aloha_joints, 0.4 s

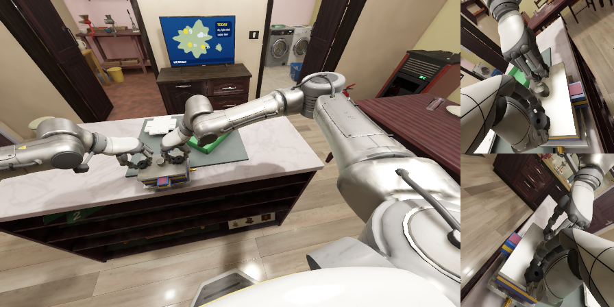R joints 82 45 -83 117 70 -44 11, 580 34 121, 15 -2 -99, 14 99 0, 25, tips 15 31 133, 26 73 135, 7 71 135, -11 45 61. L joints 76 72 -83 122 85 -34 -8, 598 172 122, 14 -1 -99, -29 96 -5, 25, tips 15 -29 134, 26 -71 135, 7 -70 135, -11 -45 62. Torso joints 730. Base. Head -19 46. Camera 133 -26 570, 66 -22 -72, -32 -95 0
[1.327, 1.262, -1.450, 2.138, 1.478, -0.595, -0.135, 0.24, 0.015, -0.029, 0.134, 0.026, -0.071, 0.135, 0.007, -0.070, 0.135, -0.011, -0.045, 0.062, 1.423, 0.793, -1.444, 2.046, 1.215, -0.760, 0.191, 0.24, 0.015, 0.031, 0.133, 0.026, 0.073, 0.135, 0.007, 0.071, 0.135, -0.011, 0.045, 0.061, 0.730, 0.000, 0.000, 0.000, -0.325, 0.798]

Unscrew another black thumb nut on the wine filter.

[1.000, 1.197, -1.204, 2.297, 0.644, -0.963, 0.996, 0.10, 0.017, -0.052, 0.127, 0.024, -0.060, 0.132, 0.006, -0.059, 0.131, -0.011, -0.046, 0.060, 1.489, 0.670, -1.338, 1.753, 1.936, -1.044, -0.921, 0.10, 0.017, 0.059, 0.123, 0.023, 0.055, 0.130, 0.006, 0.058, 0.129, -0.011, 0.046, 0.061, 0.729, 0.000, 0.000, 0.000, -0.324, 0.798]
